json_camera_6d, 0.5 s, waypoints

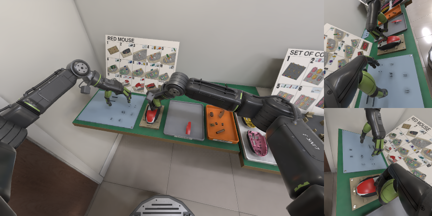R -45 3 619, -11 72 69, -63 -59 51, 0, tips 21 44 80, 17 47 124, 6 44 74, -10 40 66, -22 39 60. L -215 -31 649, 0 67 74, -95 24 -22, 77, tips 15 -1 124, 24 -92 125, 6 -93 125, -10 -40 66, -21 -39 59. Base. Head 0 48. Camera 522, 0 -67 -74
{"right": {"position": [-0.045, 0.003, 0.619], "rotation": [-0.770, 0.379, -0.514, -0.629, -0.587, 0.510], "gripper": 0.000, "thumb": [0.021, 0.044, 0.080], "index": [0.017, 0.047, 0.124], "middle": [0.006, 0.044, 0.074], "ring": [-0.010, 0.040, 0.066], "little": [-0.022, 0.039, 0.060]}, "left": {"position": [-0.215, -0.031, 0.649], "rotation": [0.325, 0.703, -0.632, -0.946, 0.244, -0.216], "gripper": 0.077, "thumb": [0.015, -0.001, 0.124], "index": [0.024, -0.092, 0.125], "middle": [0.006, -0.093, 0.125], "ring": [-0.010, -0.040, 0.066], "little": [-0.021, -0.039, 0.059]}, "base": [0.000, 0.000, 0.000], "head": [-0.002, 0.836]}

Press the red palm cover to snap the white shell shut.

{"right": {"position": [-0.043, 0.019, 0.631], "rotation": [-0.771, 0.379, -0.512, -0.629, -0.578, 0.520], "gripper": 0.000, "thumb": [0.022, 0.044, 0.080], "index": [0.017, 0.050, 0.125], "middle": [0.006, 0.044, 0.074], "ring": [-0.010, 0.040, 0.066], "little": [-0.022, 0.039, 0.060]}, "left": {"position": [-0.215, -0.031, 0.650], "rotation": [0.325, 0.702, -0.633, -0.946, 0.244, -0.216], "gripper": 0.076, "thumb": [0.015, -0.001, 0.124], "index": [0.024, -0.092, 0.126], "middle": [0.006, -0.093, 0.125], "ring": [-0.010, -0.041, 0.066], "little": [-0.021, -0.039, 0.059]}, "base": [0.000, 0.000, 0.001], "head": [-0.005, 0.834]}
